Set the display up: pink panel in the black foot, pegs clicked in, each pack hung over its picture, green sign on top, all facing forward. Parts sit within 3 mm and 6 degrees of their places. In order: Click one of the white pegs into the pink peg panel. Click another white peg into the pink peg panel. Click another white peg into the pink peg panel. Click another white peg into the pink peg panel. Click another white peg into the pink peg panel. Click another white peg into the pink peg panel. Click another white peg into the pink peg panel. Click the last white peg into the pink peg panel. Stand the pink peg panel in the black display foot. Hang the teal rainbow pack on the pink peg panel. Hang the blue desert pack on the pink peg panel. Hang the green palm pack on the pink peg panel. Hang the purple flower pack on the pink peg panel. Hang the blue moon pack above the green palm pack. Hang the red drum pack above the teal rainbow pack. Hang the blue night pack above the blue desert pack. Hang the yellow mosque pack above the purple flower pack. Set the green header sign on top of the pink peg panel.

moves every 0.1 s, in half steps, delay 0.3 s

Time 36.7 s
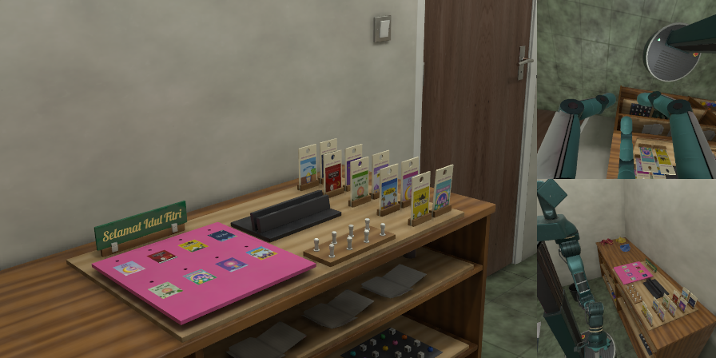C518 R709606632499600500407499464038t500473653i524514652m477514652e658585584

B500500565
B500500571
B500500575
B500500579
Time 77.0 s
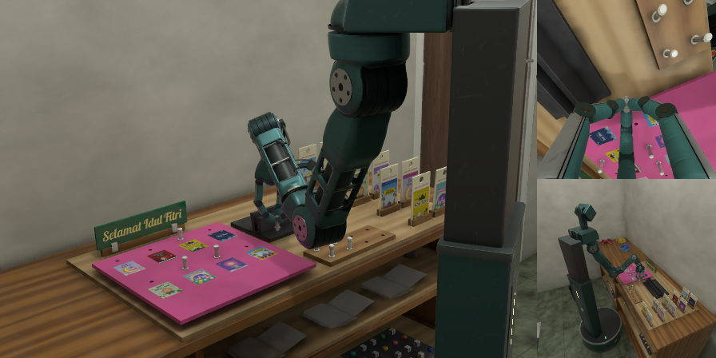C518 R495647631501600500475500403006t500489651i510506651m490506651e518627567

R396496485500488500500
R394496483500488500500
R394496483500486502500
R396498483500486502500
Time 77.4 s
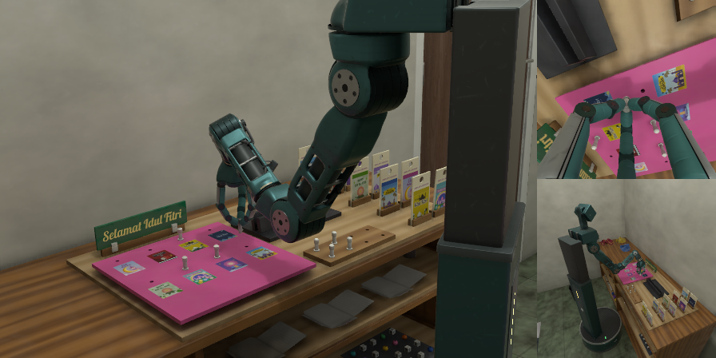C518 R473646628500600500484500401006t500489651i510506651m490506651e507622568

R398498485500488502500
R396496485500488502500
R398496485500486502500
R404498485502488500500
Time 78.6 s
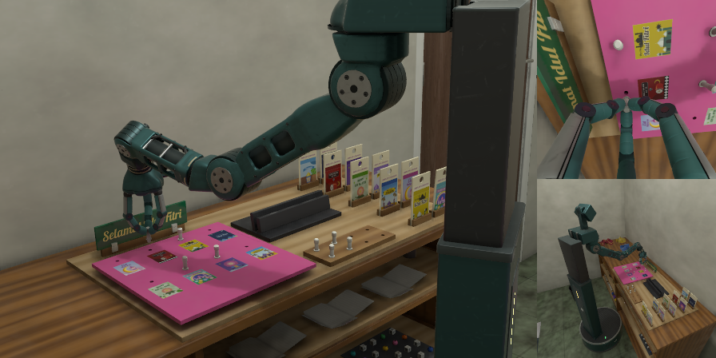C518 R422647621500600500506500400006t500489651i510506651m490506651e479600569

R500518500502500498500
R500516500
R500512500
R500510500
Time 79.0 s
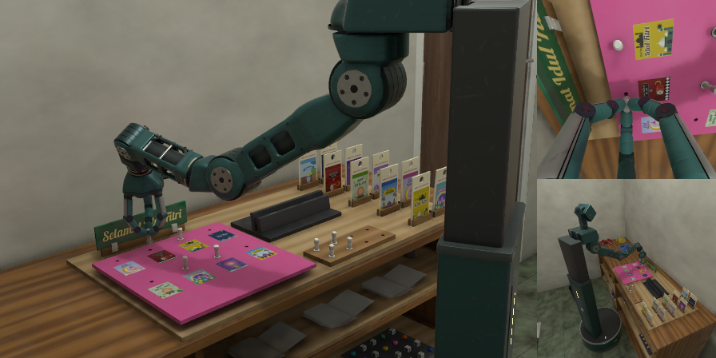C518 R422648621501600500506500400006t500489651i510506651m490506651e478600569

R500512500
R500518500
R500522500
R502528500
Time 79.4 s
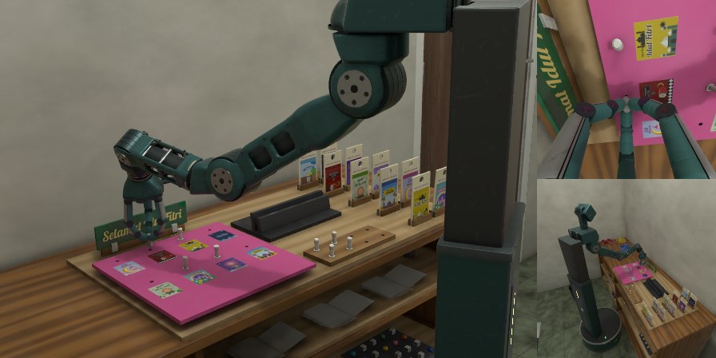C518 R422651621501600501506500400006t500489651i510506651m490506651e478600569

R502532500
R500528500
R502516500
R502506500
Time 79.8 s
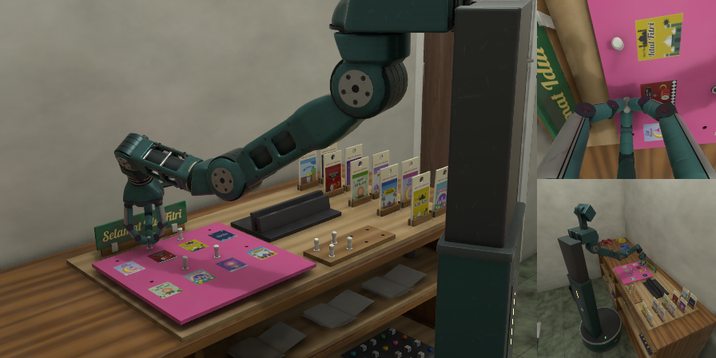C518 R422654621501600501506501400005t500489651i510506651m491505651e478600569

R500504500
hold
hold
R502502500t500512493i483490489m516491489
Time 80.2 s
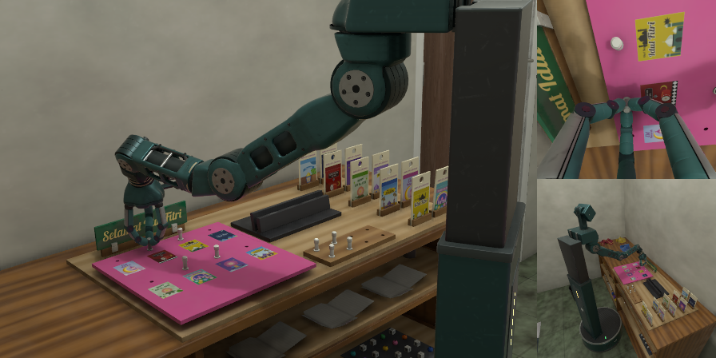C518 R422654621501600501506501400005t500489651i510506651m491505651e479600569

R502500500t500502499i497498499m503498499
Rt500499500i501500500m499500500
R500500500t500499500i501501500
R500496500t500499499i501501499m499501499
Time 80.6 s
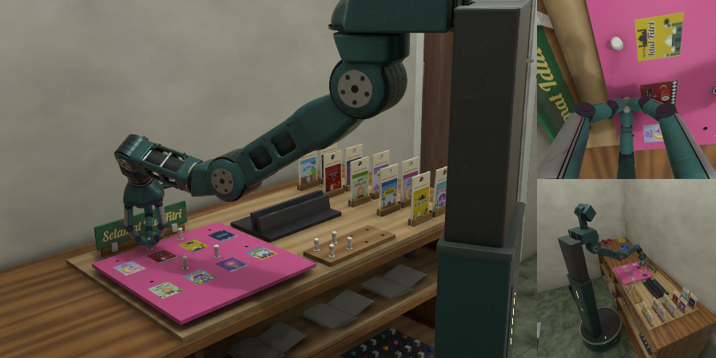C518 R422654621501600501506501400005t500489651i510506651m491505651e479600569

R502486500t500498499i502501499m499501499
R514464500t500492500i507504500m493504500
R534448501500504500500t500491501i507504501m492504501
R564460500500508500500t500494501
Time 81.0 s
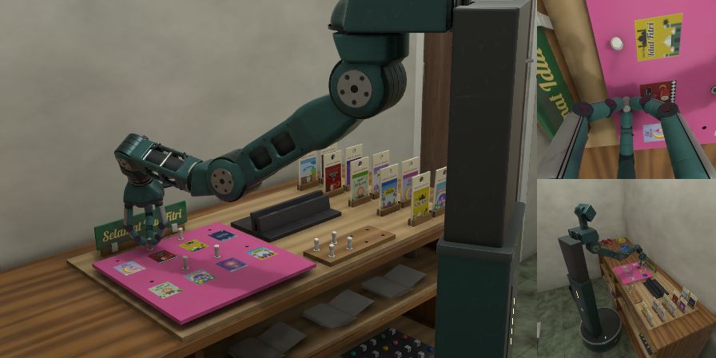C518 R422653621502600501506500400011t500486651i512507651m488507651e479600569

R592484500500512500500t500498501m497502501
R606500499498514500500
R606502499498514500500
R606504499498514498500
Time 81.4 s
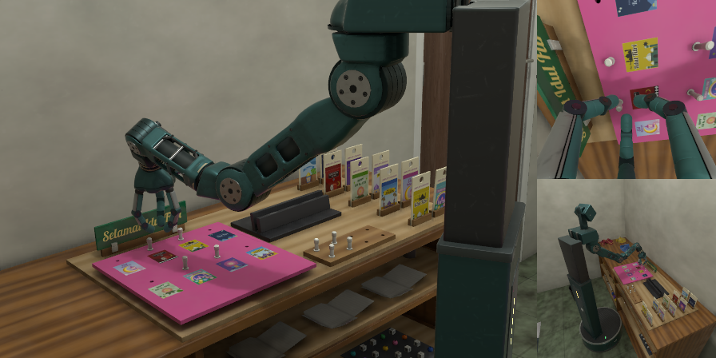C518 R432645621501600501502501400027t500478652i518511652m481511652e483605568

R606504499500512498500
R606502499500512498500
R606502499500514500500t500499500
R606502501500514500500
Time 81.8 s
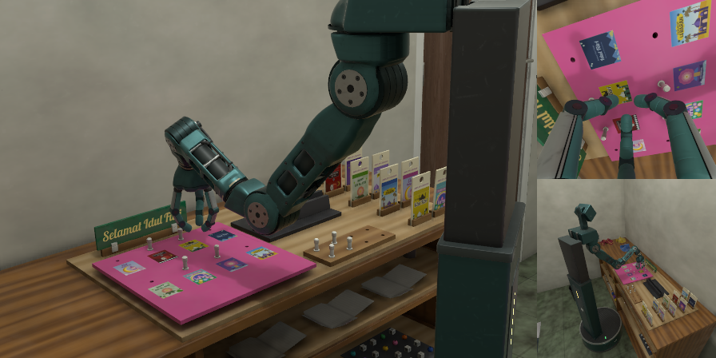C518 R454645620501600500491500400028t500478652i519511652m481511652e496617566

R606502501498514498500
R604502499498514498500
R604502499500514498500
R604502499500512498500
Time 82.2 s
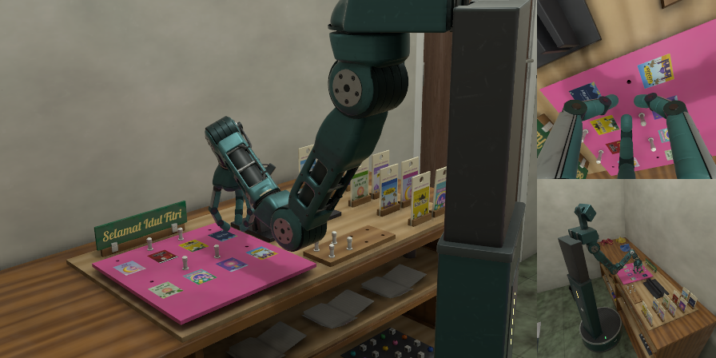C518 R477646620500600501482501402028t500477652i519511652m481511652e509625563

R604502499500512500500
R604502499500514500500
R606502499500514498500
R604502499500514498500
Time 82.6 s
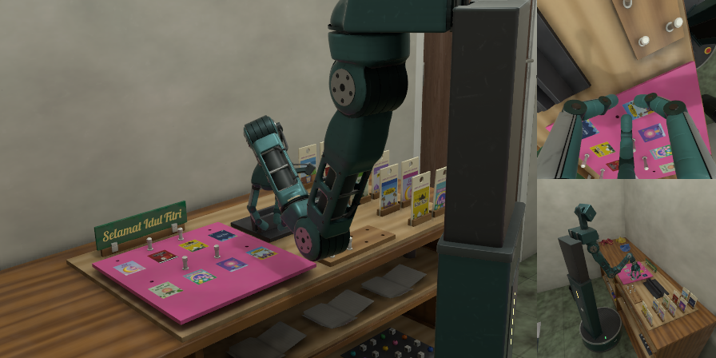C518 R499646619500600500472500404028t500477652i519511652m481511652e520630560

R604500499500514500500
R602500499500512500500
R594504500500512498500
R570514500500508498500
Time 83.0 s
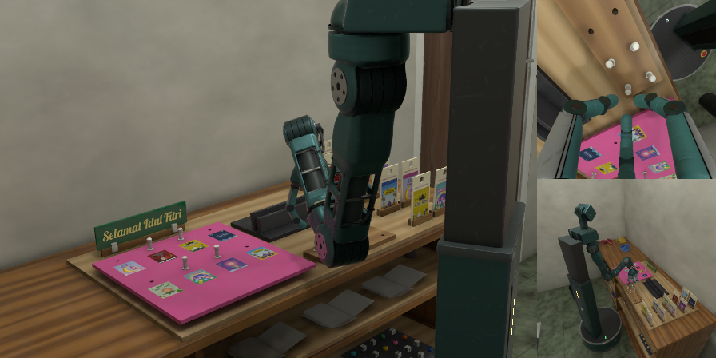C518 R522646619500600500462500407028t500477652i519511652m481511652e530633556

R540524501500504498500
R516520500
R504508500500502500500
hold
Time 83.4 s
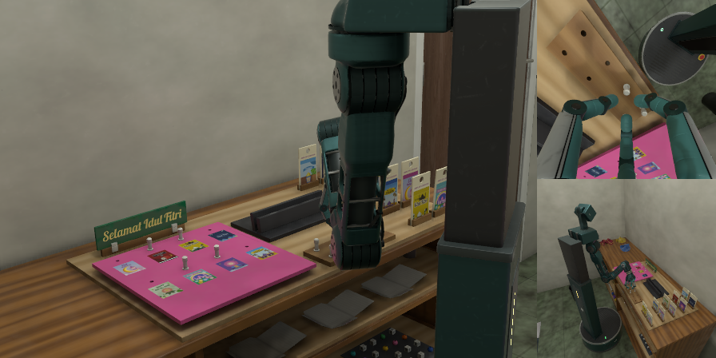C518 R538648619500600500456500410028t500477652i519511652m481511652e536634554

hold
R500512500t500505500i496498500m504498500
R500526500t500510500m508495500
R500530500t500505500m504498500
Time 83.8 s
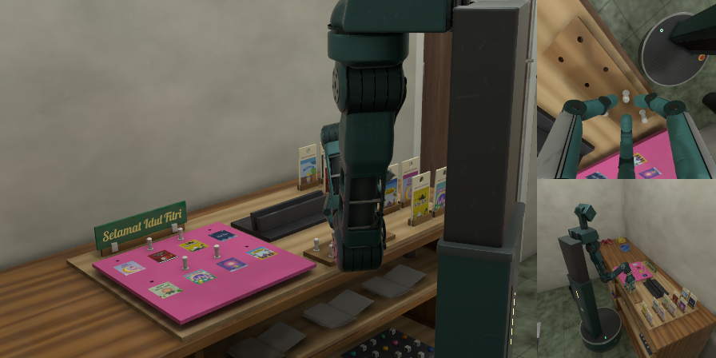C518 R541650619500600500455500411028t500477652i519511652m481511652e537634552

R500524500t500505500i496498500m504498500
R500516500t500503500i496498500m503498500
Ri496498500
R500502500t500503498i496498498m504497498
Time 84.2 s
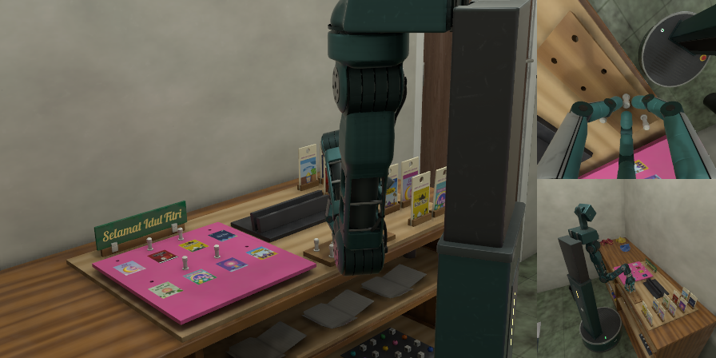C518 R541655619500600500455500411017t500484652i515509652m486508652e537635550

Rt500501500i499499500m501499500
R500502500t500503499i497498498m503498498
Rt500506498i493496497m507496497
Rt500506497i492495496m508495496
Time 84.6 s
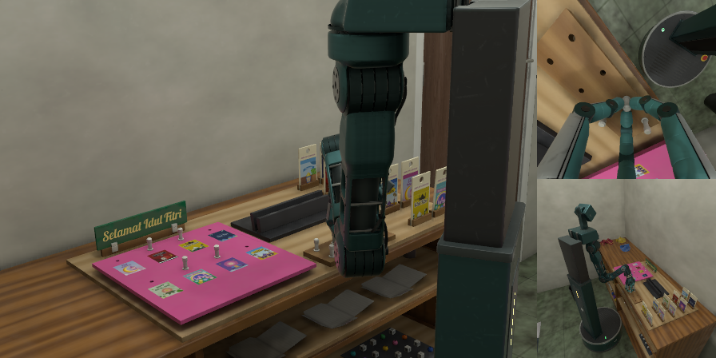C518 R541656619500600500455500411010t500487652i512507652m488507652e537635548

hold
hold
R498490500t500511495i486492492m514492492
R496476500t500518490i477487484m523487484
R482460506500494500500t500521487i474485480m526485480
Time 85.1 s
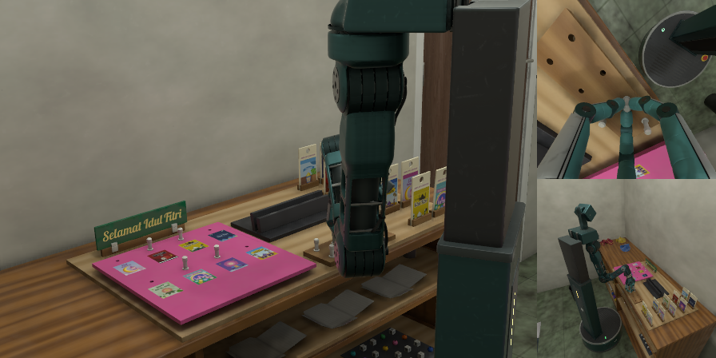C518 R541657619500600500455500411008t500488652i511506652m489506652e537635548

R462452513500488500500
R434466520500482500500
R413486522500478500500
R401494521500476500500
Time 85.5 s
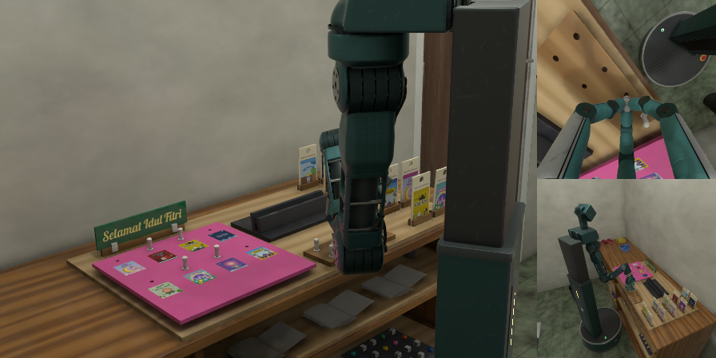C518 R540653619500600500455500411006t500489652i510506651m490506652e537635551

R398496515500474500500
R398496507500474500500
R400494501500476502500
R400494497500476502500
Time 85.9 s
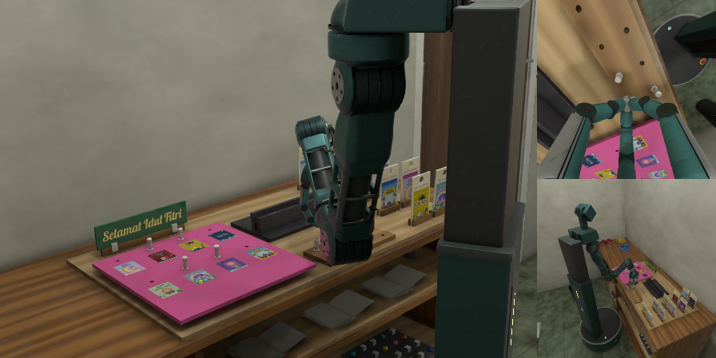C518 R525648623500600500468500405005t500490651i510506651m490506651e531632559

R400494491500476502500
R404494485500478502500
R412494482500480502500
R434502484500484500500
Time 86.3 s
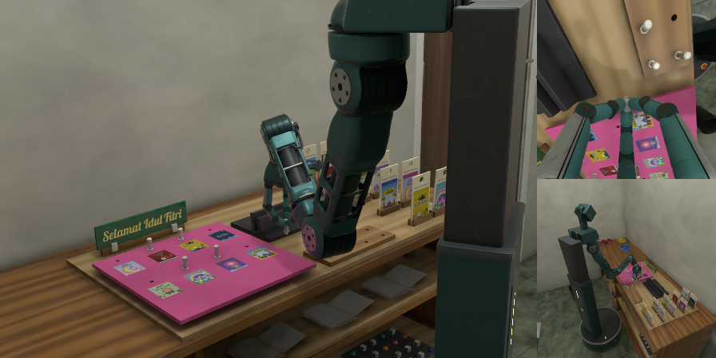C518 R503646625501600500486500401005t500490651i510506651m490505651e523630562

R458510487500490500500
R480508493500494502500
hold
hold
